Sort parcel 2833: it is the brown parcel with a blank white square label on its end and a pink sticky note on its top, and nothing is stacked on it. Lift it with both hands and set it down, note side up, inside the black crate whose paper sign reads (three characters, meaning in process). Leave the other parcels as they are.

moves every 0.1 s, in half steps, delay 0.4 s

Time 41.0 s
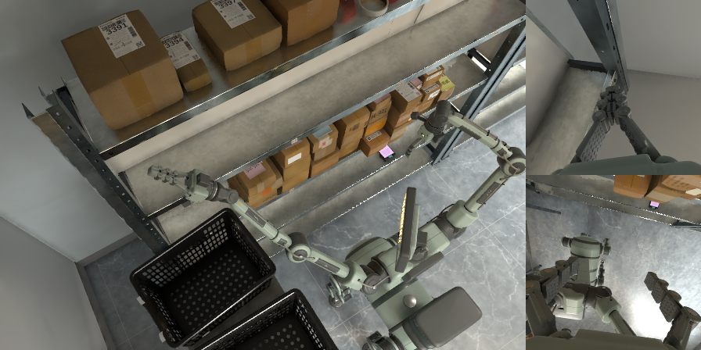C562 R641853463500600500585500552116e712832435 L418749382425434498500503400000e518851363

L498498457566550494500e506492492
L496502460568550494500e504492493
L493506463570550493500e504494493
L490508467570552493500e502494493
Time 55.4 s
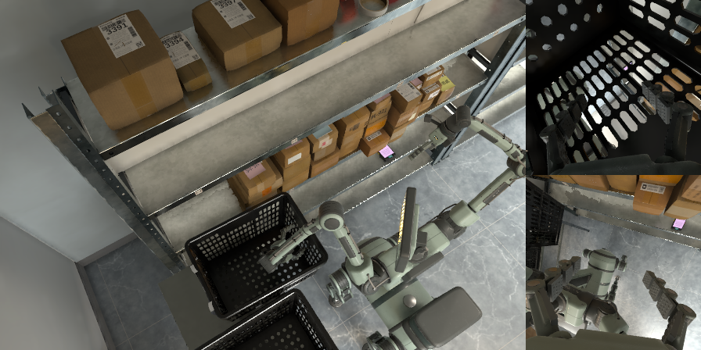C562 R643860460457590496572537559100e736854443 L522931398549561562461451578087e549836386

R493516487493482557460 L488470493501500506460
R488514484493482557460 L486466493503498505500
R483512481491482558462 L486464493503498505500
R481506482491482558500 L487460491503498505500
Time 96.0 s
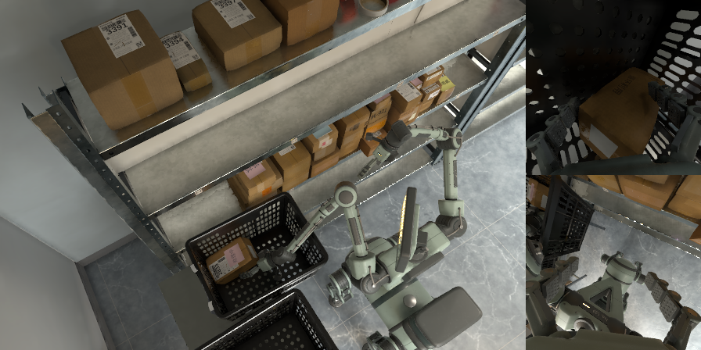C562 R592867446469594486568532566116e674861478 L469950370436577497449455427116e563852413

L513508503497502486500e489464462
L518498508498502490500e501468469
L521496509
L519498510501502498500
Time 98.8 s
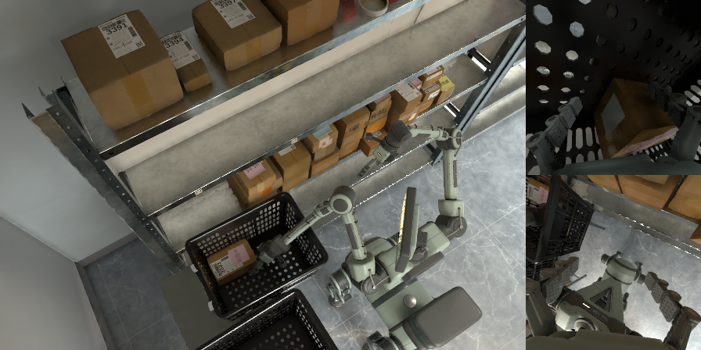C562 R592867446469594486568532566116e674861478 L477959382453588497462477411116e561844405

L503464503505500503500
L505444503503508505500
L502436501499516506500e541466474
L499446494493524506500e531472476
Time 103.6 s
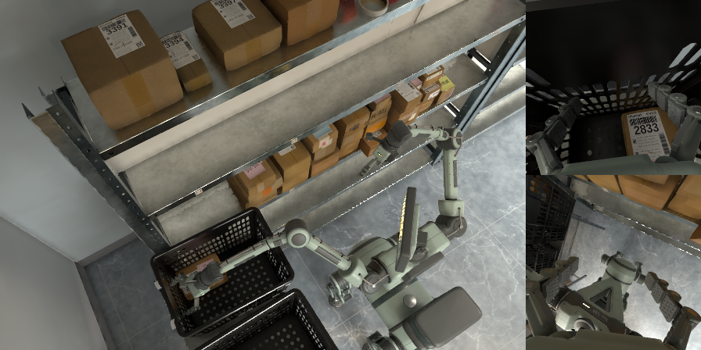C562 R592867447469594486568532566116e674861478 L397923329430565470452489587116e516861377

hold
hold
L510486506
L521470511500498498500
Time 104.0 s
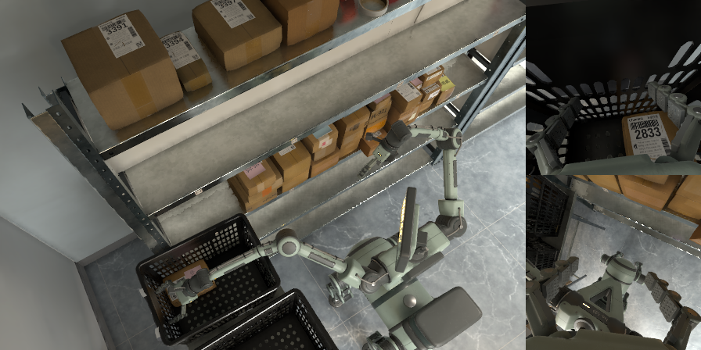C562 R592867446469594486568532566116e674861478 L386923324426559468452487587116e510869372

L538450522e533456525
L548436527501498496500
L555426530501498494500
L559422531501498494500
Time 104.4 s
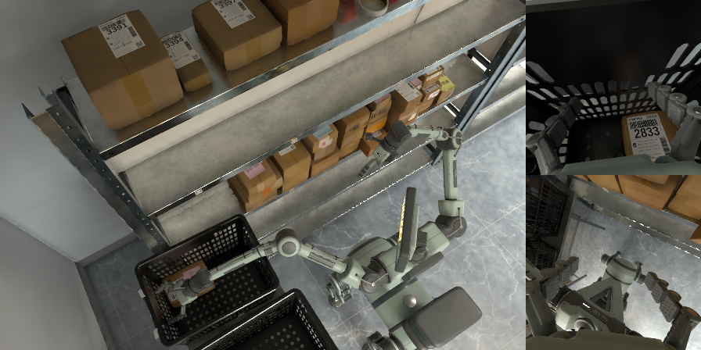C562 R592867446469594486568532566116e674861478 L388920325426559468452487587116e512867374

L561420532501496494500
L561418532500496492500
L559420533500498492500
L561420532501498494500
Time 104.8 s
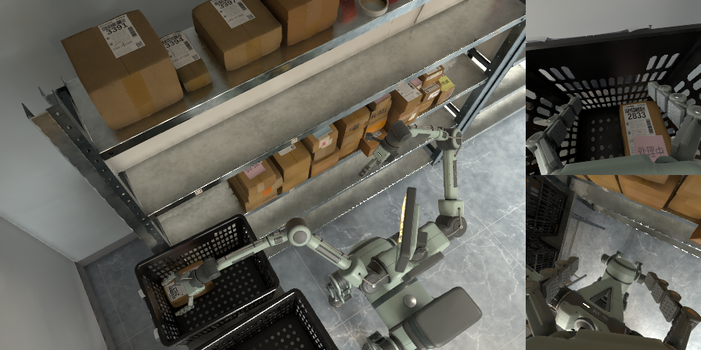C562 R592867446469594486568532566116e674861478 L400904331428561467451488586116e523855381

L561420532501496494500
L559420531
L552428528e542490527
L547436525e535494524
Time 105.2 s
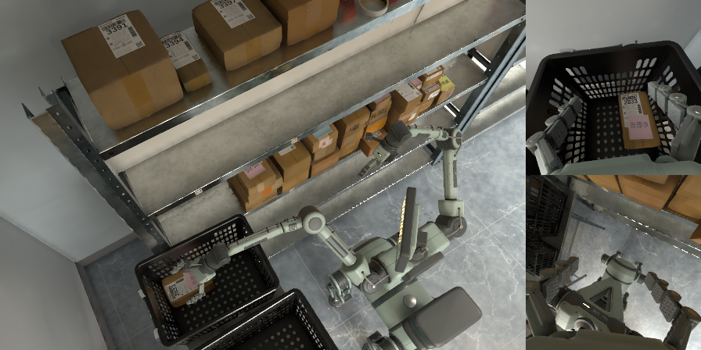C562 R592867446469594486568532566116e674861478 L413886338431564466449490585116e535848389

L536452522
L527466516500500498500
L514484507
hold
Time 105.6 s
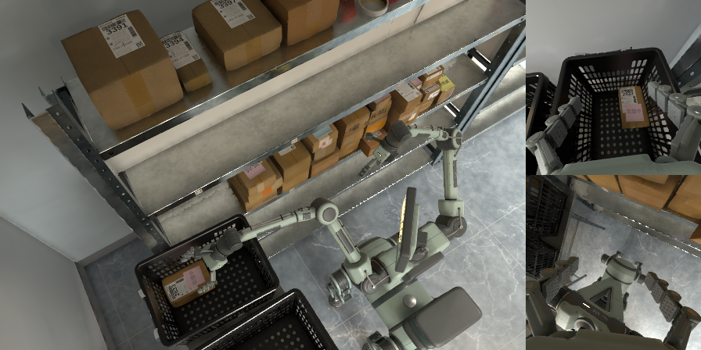C562 R592867446469594486568532566116e674861478 L425870344433566465447491585116e545845395

hold
hold
hold
hold
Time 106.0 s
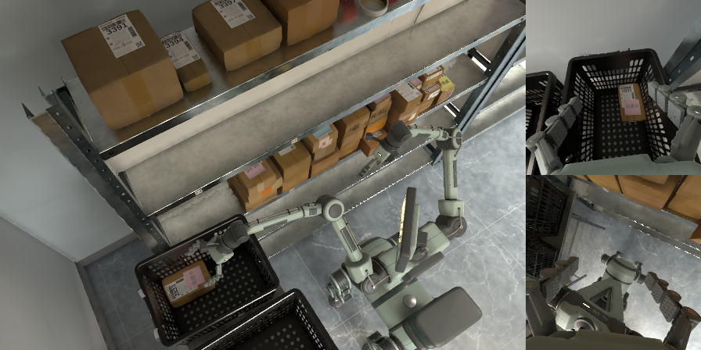C562 R592867446469594486568532566116e674861478 L429865347433566465447491585116e548844397

hold
hold
hold
hold
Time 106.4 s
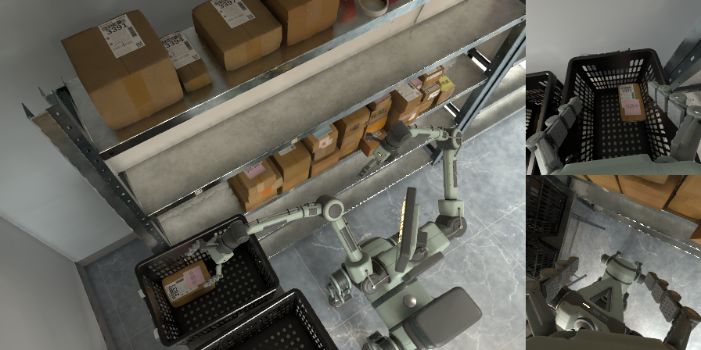C562 R592867446469594486568532566116e674861478 L429865346434566465447491585116e547844397

hold
hold
hold
hold
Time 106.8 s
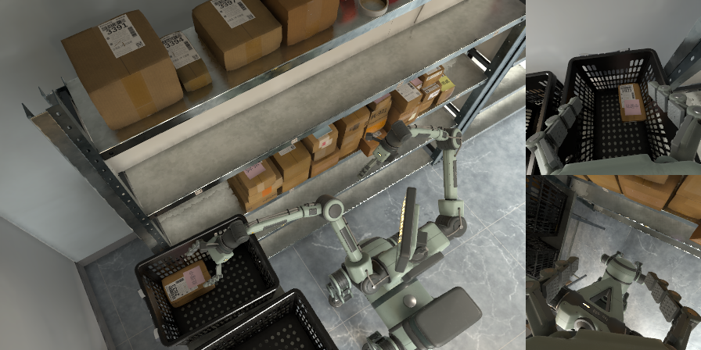C562 R592867446469594486568532566116e674861478 L429866346434566465447491585116e547844397

done
